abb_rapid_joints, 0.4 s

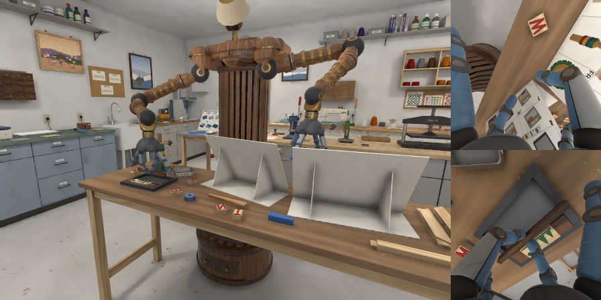R joints 52 66 -106 103 63 -82 56, 615 -214 874, -1 -1 -100, 100 2 -1, 9, tips 0 -14 179, 136 0 166, 0 14 179, -136 0 166. L joints 100 104 -125 131 79 -53 -77, 351 541 981, 2 -3 -100, 27 96 -3, 63, tips 0 41 179, 143 0 160, 0 -41 179, -145 0 159. Torso joints 450. Base. Camera 1493 707 1236, -87 -46 -20, -47 88 0
T_ROB_R: MoveAbsJ [51.5,66.2,-105.7,103.5,62.7,-82.3,56.5], vmax, fine, tool0;
T_ROB_R: g_MoveTo 8.7;
T_ROB_R: Set_thumb [0.0,-14.4,178.8];
T_ROB_R: Set_index [135.6,0.0,165.9];
T_ROB_R: Set_middle [-0.4,13.9,179.3];
T_ROB_R: Set_ring [-135.7,0.0,165.5];
T_ROB_L: MoveAbsJ [100.4,103.8,-124.9,130.5,78.7,-52.7,-76.5], vmax, fine, tool0;
T_ROB_L: g_MoveTo 62.5;
T_ROB_L: Set_thumb [0.0,40.9,178.9];
T_ROB_L: Set_index [143.3,0.0,160.0];
T_ROB_L: Set_middle [0.1,-41.2,178.8];
T_ROB_L: Set_ring [-144.6,0.0,158.9];
Set_torso [449.9];
Set_base [0.0,0.0,0.0];

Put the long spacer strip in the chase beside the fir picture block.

T_ROB_R: MoveAbsJ [55.4,62.8,-106.6,101.0,62.6,-76.8,51.1], vmax, fine, tool0;
T_ROB_R: g_MoveTo 0.0;
T_ROB_R: Set_thumb [0.0,-12.0,177.6];
T_ROB_R: Set_index [135.3,0.0,166.1];
T_ROB_R: Set_middle [-0.3,9.5,177.1];
T_ROB_R: Set_ring [-135.8,0.0,165.5];
T_ROB_L: g_MoveTo 62.4;
T_ROB_L: Set_thumb [0.0,41.0,178.6];
T_ROB_L: Set_index [147.2,0.0,156.1];
T_ROB_L: Set_middle [0.1,-41.5,178.7];
T_ROB_L: Set_ring [-146.5,0.0,157.3];
Set_base [-0.2,0.2,0.0];
